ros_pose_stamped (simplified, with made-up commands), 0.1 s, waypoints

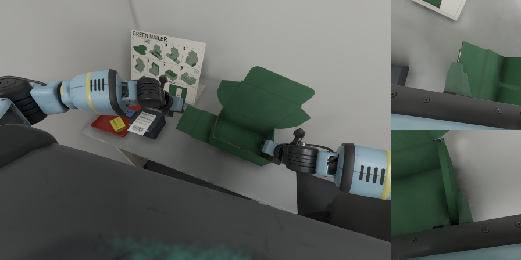R 508 -190 27, 58 15 -80, -5 -97 -22, 9. L 538 199 110, 52 -22 -83, -5 -97 22, 0. Base. Head 16 55. Camera 151 21 563, 55 16 -82, 28 -96 0
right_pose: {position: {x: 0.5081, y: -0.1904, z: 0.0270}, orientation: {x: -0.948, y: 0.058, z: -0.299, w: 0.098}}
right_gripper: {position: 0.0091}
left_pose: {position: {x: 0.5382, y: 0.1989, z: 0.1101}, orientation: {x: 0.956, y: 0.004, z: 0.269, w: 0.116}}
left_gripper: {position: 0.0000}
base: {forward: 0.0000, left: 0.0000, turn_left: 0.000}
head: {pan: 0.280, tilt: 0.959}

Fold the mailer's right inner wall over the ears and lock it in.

right_pose: {position: {x: 0.5081, y: -0.1979, z: 0.0221}, orientation: {x: -0.946, y: 0.054, z: -0.306, w: 0.090}}
right_gripper: {position: 0.0000}
left_pose: {position: {x: 0.5388, y: 0.2009, z: 0.1095}, orientation: {x: 0.956, y: 0.004, z: 0.269, w: 0.116}}
left_gripper: {position: 0.0004}
base: {forward: -0.0003, left: 0.0001, turn_left: 0.001}
head: {pan: 0.269, tilt: 0.957}
